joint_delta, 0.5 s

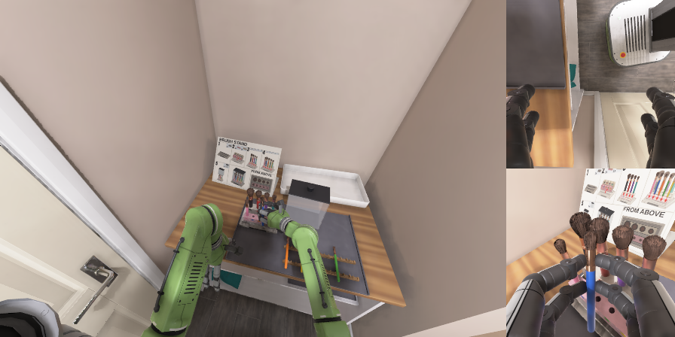R joints -7 -26 57 68 57 -48 65, 614 -10 977, 74 57 -35, 55 -82 -16, 6, tips 19 -10 146, 18 12 146, -18 11 146, -18 -11 146. L joints -11 -56 95 78 118 153 116, 365 131 987, 3 -5 -100, -98 20 -4, 126, tips 18 74 147, 18 -74 147, -18 -74 147, -18 74 147. Torso joints 747. Base. Camera 118 5 1605, 78 5 -62, 6 -100 0

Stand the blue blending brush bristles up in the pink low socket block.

R486650251527864594026494t500514494i500480490m500479490r500519491 B500500500
